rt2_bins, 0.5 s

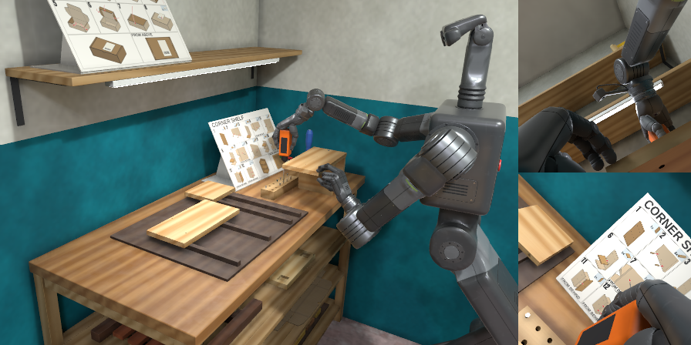R 644 -262 196, 1 -1 -100, 99 14 1, 36, tips 15 21 124, 21 72 125, 4 73 125, -12 70 122, -28 69 109. L 455 -171 140, 97 -22 2, 2 -1 -100, 21, tips 14 -28 122, 23 -62 124, 5 -65 124, -10 -42 58, -22 -41 54. Base. Camera -50 1296 689, 43 -84 -34, -88 -47 3

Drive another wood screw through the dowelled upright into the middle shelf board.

0 128 128 126 128 128 128 198 128 128 128 128 128 128 128 128 128 128 128 128 128 128 128 128 128 128 128 128 128 186 129 130 129 129 124 129 129 126 129 128 129 133 128 128 131 128 128 128
